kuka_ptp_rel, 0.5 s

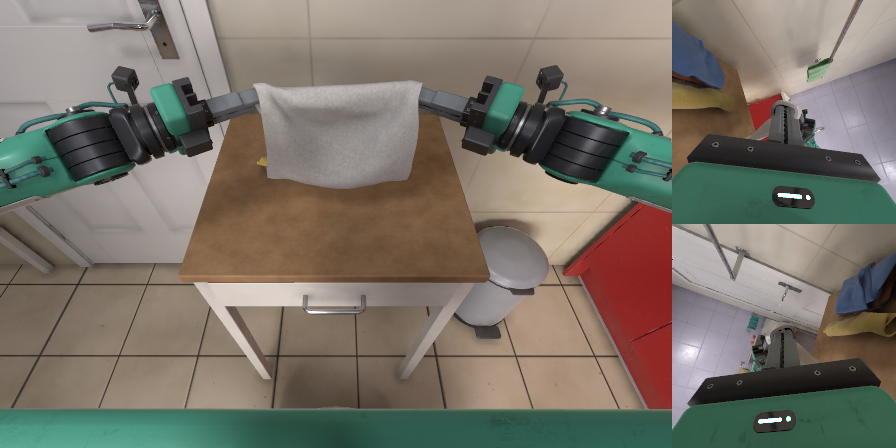R joints 76 67 -81 126 19 0 123, 565 -126 1036, 52 85 0, 44 -27 -86, 2. L joints 76 66 -80 126 33 0 110, 561 122 1036, 52 -86 0, -44 -26 86, 3. Torso joints 516. Base. Head 0 52. Camera 129 0 1300, 61 0 -79, 0 -100 0

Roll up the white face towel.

R: PTP_REL {A1 -13.85, A2 -2.43, A3 15.00, A4 2.81, A5 4.71, A6 -10.38, A7 10.66}
R: GRIP(0.0)
L: PTP_REL {A1 -18.61, A2 -3.95, A3 20.66, A4 2.81, A5 2.31, A6 -11.80, A7 11.79}
L: GRIP(0.4)
